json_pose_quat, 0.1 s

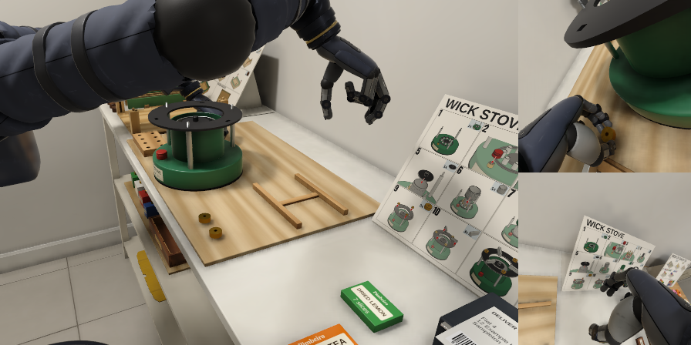R 610 -330 261, 0 1 -100, 77 -64 0, 56, tips 15 11 124, 24 82 125, 6 82 126, -10 40 66, -21 39 60. L 603 220 24, 0 0 -100, -62 78 0, 18, tips 16 -29 124, 24 -62 125, 6 -61 125, -10 -40 64, -21 -39 57. Base. Camera 103 -832 479, 49 76 -43, 85 -53 2
{"right": {"position": [0.610, -0.330, 0.261], "rotation": [0.004, -0.904, -0.427, -0.003], "gripper": 0.056, "thumb": [0.015, 0.011, 0.124], "index": [0.024, 0.082, 0.125], "middle": [0.006, 0.082, 0.126], "ring": [-0.010, 0.040, 0.066], "little": [-0.021, 0.039, 0.060]}, "left": {"position": [0.603, 0.220, 0.024], "rotation": [0.000, -0.329, 0.944, -0.001], "gripper": 0.018, "thumb": [0.016, -0.029, 0.124], "index": [0.024, -0.062, 0.125], "middle": [0.006, -0.061, 0.125], "ring": [-0.010, -0.040, 0.064], "little": [-0.021, -0.039, 0.057]}, "base": [0.000, 0.000, 0.000]}

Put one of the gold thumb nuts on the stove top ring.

{"right": {"middle": [0.006, 0.082, 0.125]}, "left": {"gripper": 0.003, "thumb": [0.017, -0.041, 0.120], "index": [0.023, -0.055, 0.123], "middle": [0.006, -0.055, 0.123], "ring": [-0.010, -0.040, 0.061], "little": [-0.020, -0.040, 0.055]}}
